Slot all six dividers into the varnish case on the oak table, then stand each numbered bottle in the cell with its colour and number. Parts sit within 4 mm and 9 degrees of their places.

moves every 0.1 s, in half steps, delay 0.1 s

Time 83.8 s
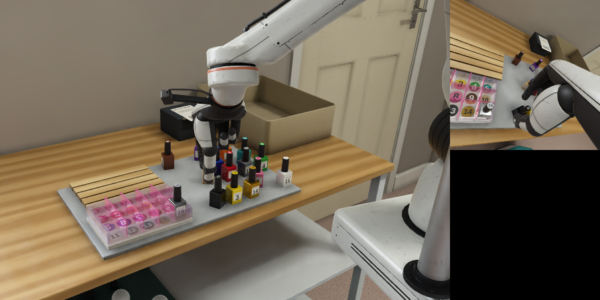C525 R494618480500600499480501598022t521536676i522597678m509562603r486557592l469556582e589497446

R585496559502488500500m500500502r500500501
R582498557502488500500l501499501
R569500548502490500500
R558500538502492498500
R536502524502496498500
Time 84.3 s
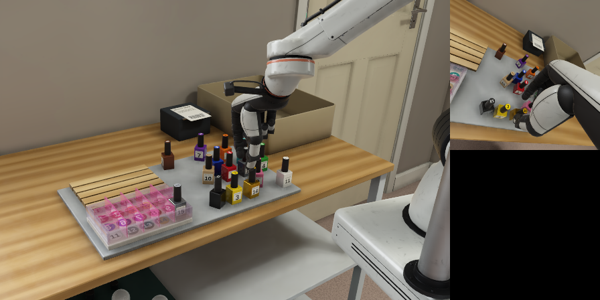C525 R515618495498600499468500595022t521536676i522597678m509561605r486557594l470555584e612494445

R520506514
R509506506
hold
hold
hold
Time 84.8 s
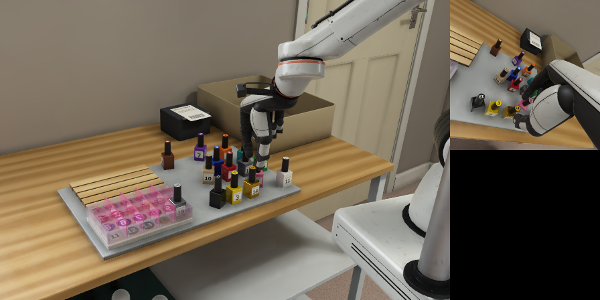C525 R519619497499600500467500594022t521536676i522597678m509561605r486557594l470555584e616494444

hold
hold
R500500502
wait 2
R502498500
hold
R502504500t500504500i499496500
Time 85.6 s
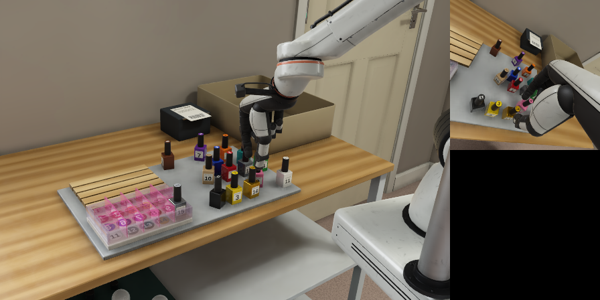C525 R518619498499600500467500595022t521536676i522597678m509561605r486557594l470555584e615494445

R502514500500498500500
R504520501t500504500i500495500
R504522501t500503500i500495500
R502522500500500502500t500503500i500495500
R502520500t500503500i500495500
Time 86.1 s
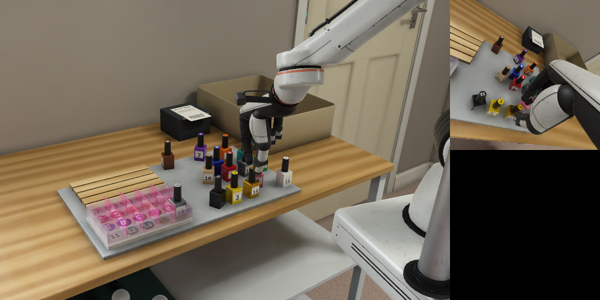C525 R519623498499600500466500594014t521541676i522592678m509561605r486557594l470555584e612494445

R502512500t500503500i501494500
R502506500t500503500i501494500
R502502500t500503500i501494500m499500500
Rt500503500i500494500m500501500
Rt499504500i500494500m500501500
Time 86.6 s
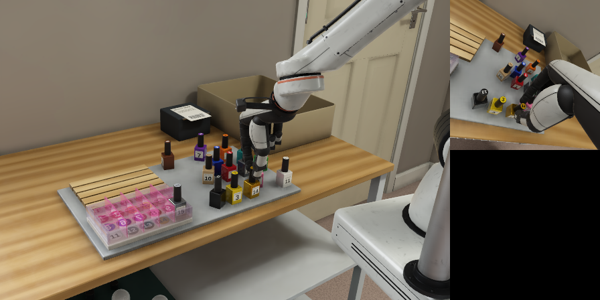C525 R519626498499600500467500594006t522546676i523583678m508562606r486557594l470555584e610494446

Rt500504500i500496500
Rt500502500i501497499
R502498500t501505498i501493497m500499497r500500497l500500498
R502488500t501509497i502490496m500499495r500500496l501501496
R500472500r500500496
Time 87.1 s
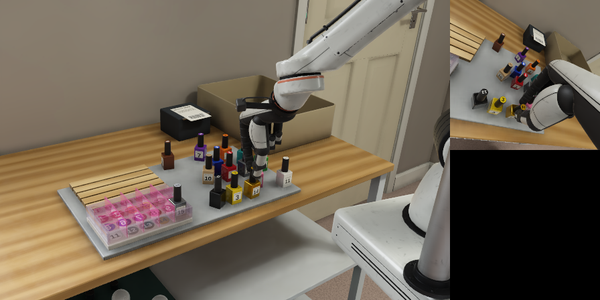C525 R519626498499600500467500594003t521546677i523580678m509562604r486557592l470555583e610494446

R498454498t501510497i501490497m500500495r500500496l501501496
R495436493m500500496r500500496l501501497
R484422487498502500500m500500496r500501496l501501497
R469412478m500500496r500501496l500501497
R455420468500504498500m500500496r500501496l500501497
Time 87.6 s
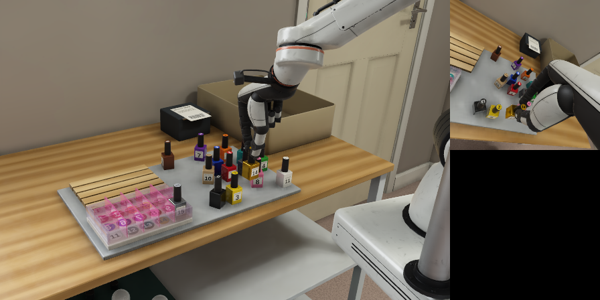C525 R516610496498600500468500595002t521547676i523579678m509562597r486557586l470557577e619494444

R438434457500504498500m500500496r500501496l500501497
R426460449498506500500m500500496r500501496l500501497
R416482443498506500500m500500496
R413496438498506500500m500501496r499502498l500501498
R413500436500506500500
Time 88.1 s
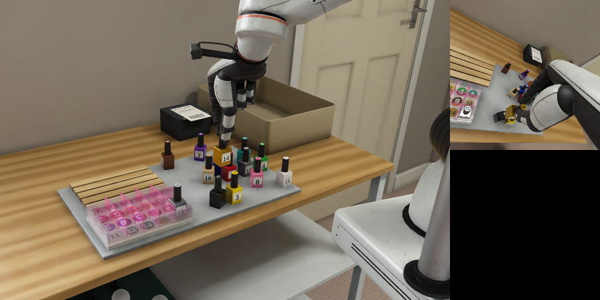C525 R497598483499600500472500596003t521547676i523579678m509563591r486559581l469559573e610494445

R413502438500506502500
R413506438498506502500
R422514446498506502500
R435526454
R455536468498502502500
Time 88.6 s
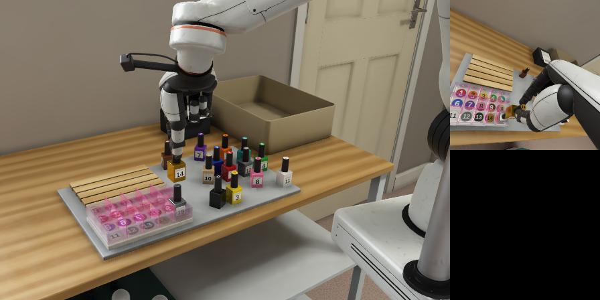C525 R474600467499600500479500598003t521547676i523579678m509564589r486560580l469560572e585498443

R478544484
R495542495
R502534500
R502520500
R502508500
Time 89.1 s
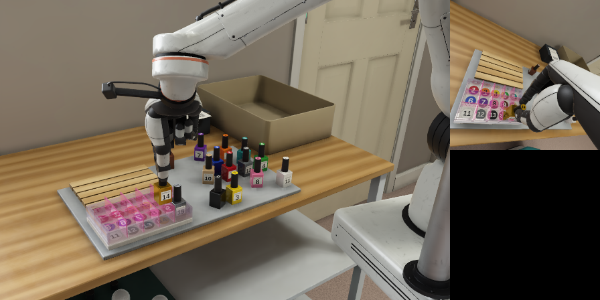C525 R469611463499600499479501598003t521547676i523579678m509564589r486560580l469560572e575502441

R502500500
hold
hold
R500498502502494500500
R499500504502490502500
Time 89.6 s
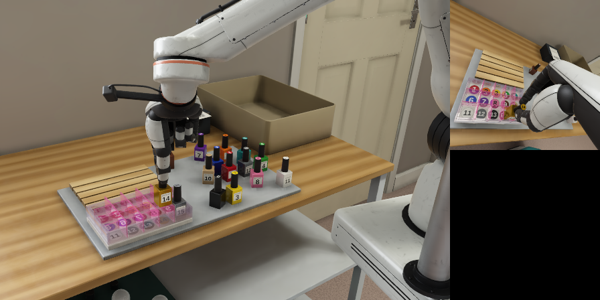C525 R469612463499600499479501598003t521547676i523579678m509563589r486560580l469560572e575503441

R499502504
R502504502500498500500
R500510500
R502518500
R502528500
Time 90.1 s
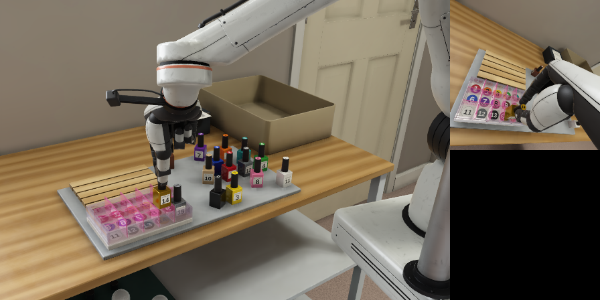C525 R469614464499600500474500597003t521547676i523579678m509564589r486560580l469560572e575502442

R502530500
R502530500
R502526500
R504520501
R502512500
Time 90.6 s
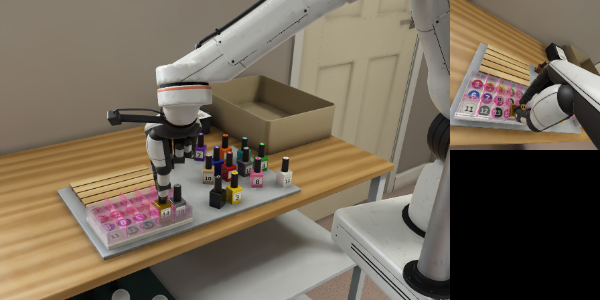C525 R469622464499600500474500597003t521547676i523579678m509564589r486560580l469560572e572504441

R502506500
hold
R502500500
hold
Rt501507499i501493498r500501499
Rt500502499i500498499
R502502500t500499500i500501500r500499500
Rt500499500i500501500r500499500
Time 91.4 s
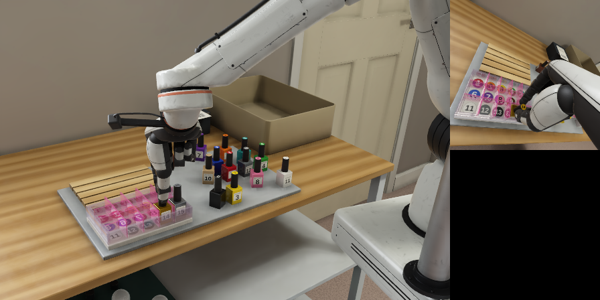C525 R469623463498600500474500597004t521546676i523580678m509563589r486561579l469560572e571505441

R502500500t500498500i500502500
R502496500t500498500i499502500
R502494500t500494500i499508500m500499502r500500502l500499502
R504484503t500489500i498515500m500500503r500499505
R507472505500498500500i499514500m500499510l501497507
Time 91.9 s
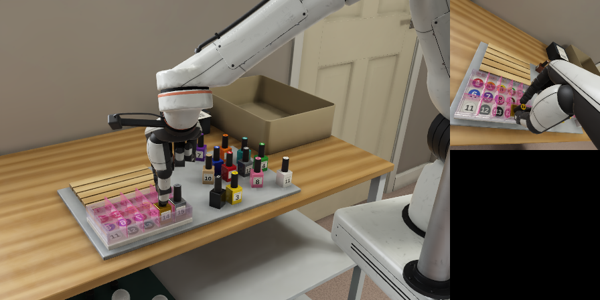C525 R469623463499600500474500597011t521542676i522585678m509563590r486559581l469559573e571505441

R522472516500494500500t500495500m500499506r500498509l501498504
R542480529500490500500t500501501m500497507l501498508
R559484545500484500500m500498506r500499506
R572486555500480500500r500500503l501499506
R581492559500480500500r500500503l501500502
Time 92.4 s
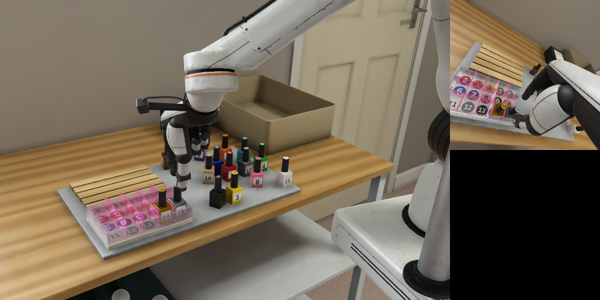C525 R479617471499600500465500594021t521536677i521598678m509560601r486557591l469556582e582500444

R580496556500480500500m500501502l501500502
R569498548500482500500
R556502540500486500500m500501502
R536508524500492498500m499501502
R520512514500496498500m499501502
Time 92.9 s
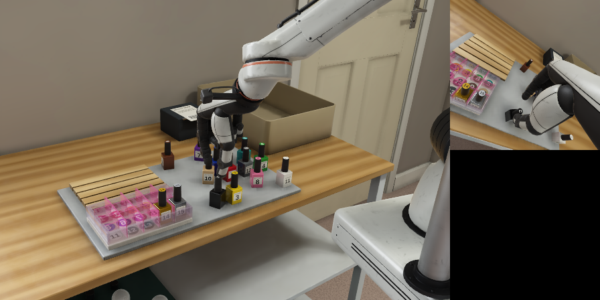C525 R497617484498600499450500586022t521536677i521598678m509560604r486557594l470556585e603495447

hold
hold
Rm500501500
hold
R502500500t500505500i500496500
R502508500t500507500i500494500
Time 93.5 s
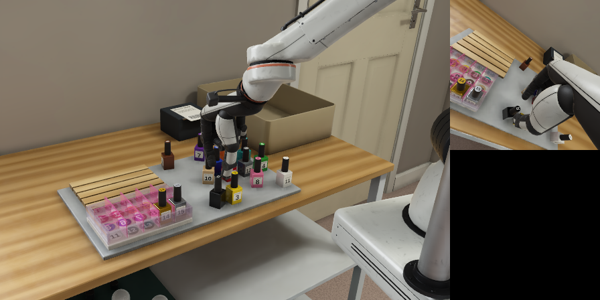C525 R498619485499600499449500586022t521536677i522598678m509562605r486557594l470556585e603495447

R504518501t500507500i500494500
R504524501t500506499i500494499
R502524500t500506499i500494499
R502520500t500505500i500494500
R502514500
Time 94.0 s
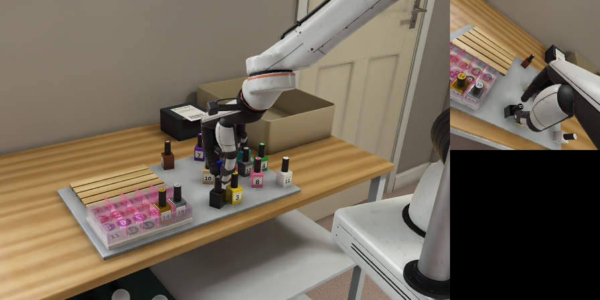C525 R499624485499600499449500586009t521546677i522590678m509562605r486557594l470556585e600495447

R502508500t500503500i500496500
R500504502t500505500i501494500
R502502500t500505500
R502500500t500502499i500498499
Rt500506498i500495498m500500498r500500498l500500498
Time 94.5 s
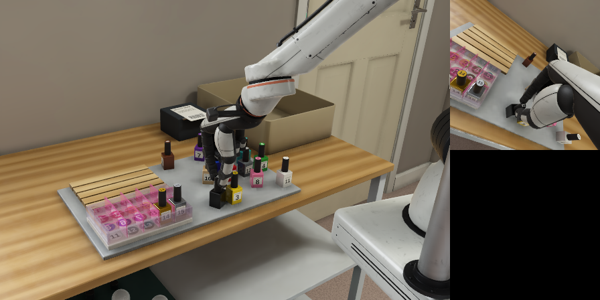C525 R498626485499600499449500586002t521550677i523584679m509562605r486557594l470556585e598495447

Rt501509496i501491496m500499495r500500496l500500496
R502498500t501510497m500500495r500500496l501500496
R502492500t501511497i502490497m500500495r500500496l501501496
R502480500m500500496r500500496l501501496
R500468498m500500496r500500496
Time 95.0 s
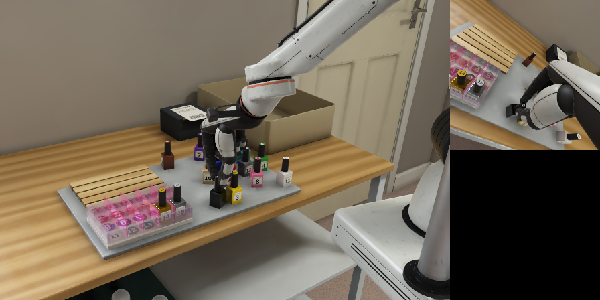C525 R498626485499600499449500586001t521551676i523583678m509562600r486557589l470556581e599495447

R495452495500502500500i501490497m500500496r500501496l500501497
R486440489500506500500t501510497m500500496r500501496l500501497
R473432479500512500500m500500496r500501496l500501497
R459430469500516500500m500500496r499501496l500501497
R444436458500522500500m500500496l500501497
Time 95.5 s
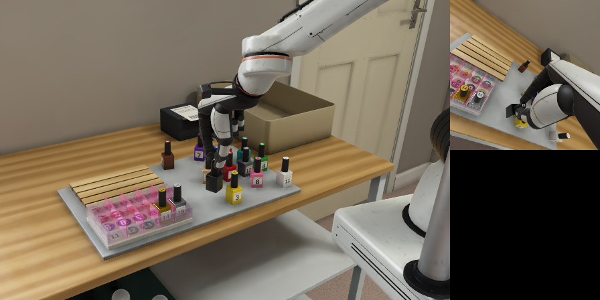C525 R495613483498600500453500588001t521551677i522583678m509563594r486558583l470558575e604495446

R435448450500526500500
R428464445500528498500m500501497r500502499l500501499
R425476442498530498500
R423490442498530500500
R426504445500530500500r499502499
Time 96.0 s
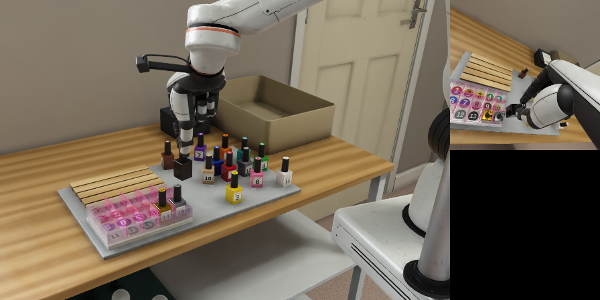C525 R477600469499600500476500597001t521551677i522583678m509564589r486560580l469559572e587498444

R439518453500526500500
R451530463498518502500
R473538481498510502500
R489542492
R500534500
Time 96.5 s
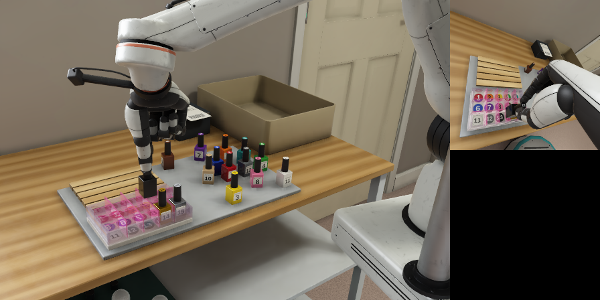C525 R462606458499600500497500600001t521551677i522583678m509564589r485561579l469560572e566508439

R502524500500500502500
R502510500
R502502500
hold
hold
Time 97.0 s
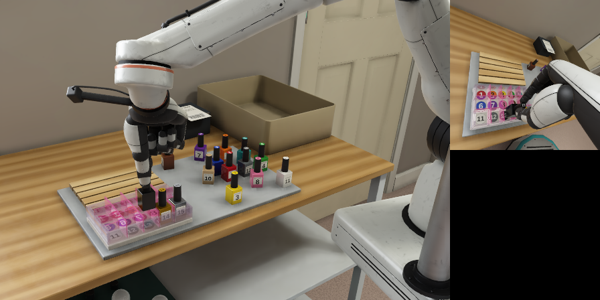C525 R462612458499600500497500600001t521551677i522583678m509564589r485561579l469560572e564509438

hold
R502502500500494500500
R500506498502488500500
R500512498
R502518500
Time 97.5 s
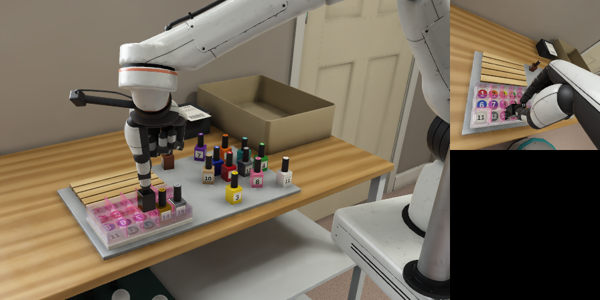C525 R462613458499600500492500600001t521551677i522583678m509564589r485561579l469560572e565508438

R502526500500498502500
R502530500
R502530500
R504528501
R502520500
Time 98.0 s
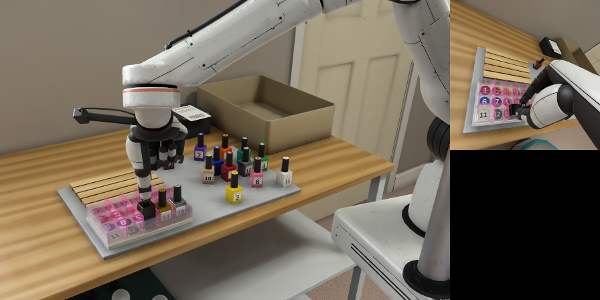C525 R462621458498600500491499600001t521551677i522583678m509564589r485561579l469560572e563510438

R502512500
hold
R502500500
hold
hold
R502500500t501505499i501495499
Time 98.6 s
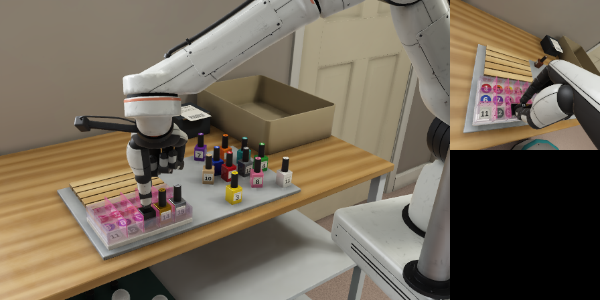C525 R462623457498600500491500600001t522551677i522584678m509564589r485561579l469560572e562511438

Rt500499500i500499500
Ri500501500
Rt500498500i500502500
Rt500498500
R502494502t500497500i499503500
R503482505t500491500i499508500m500499506r500498505l501497503
R509468510t500488500i499511500l500498504
R522464528m500499511r500497510l501497508
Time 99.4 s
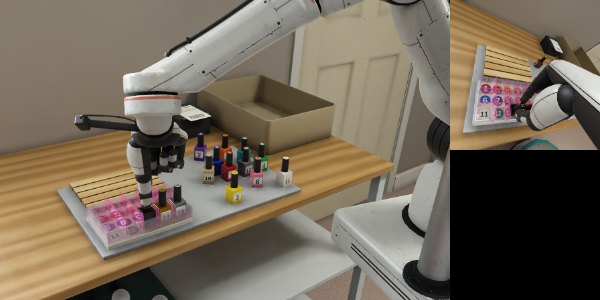C525 R462622458498600500491500600009t521546677i522588678m509563590r485560580l469559573e562510438

R539470547500500498500t500495500l500500505
R554482566500498498500m500501506r500500505l501500503
R562492576500496500500m500500503r500500503l501500502
R569498583m500500503r500500503l501500502
R567498582500498500500m499500503l500500502
